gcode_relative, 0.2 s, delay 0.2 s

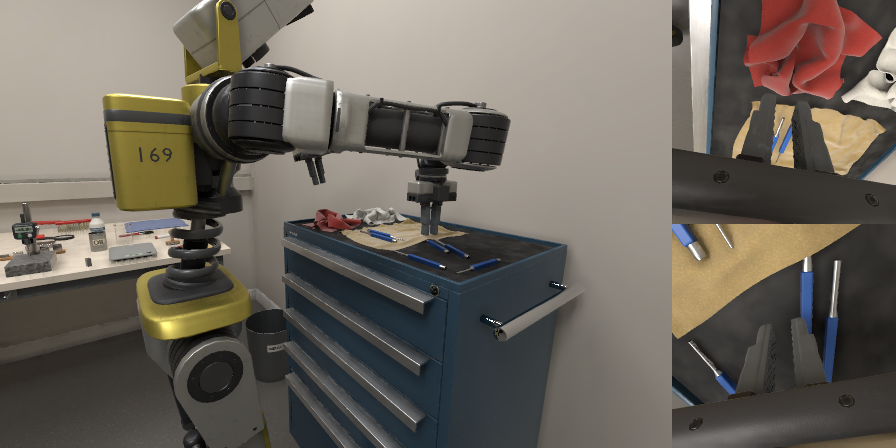R 510 -116 442, 0 0 -100, 97 -25 0, 15. L 410 248 547, 19 -16 -97, 98 8 18, 16. Base. Camera -117 -626 614, 55 81 -20, 83 -56 0

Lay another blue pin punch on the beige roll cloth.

T1 G91 G1 X8.1 Y-17.4 Z-0.5 A0.1 B0.1 C-3.8 S14.8
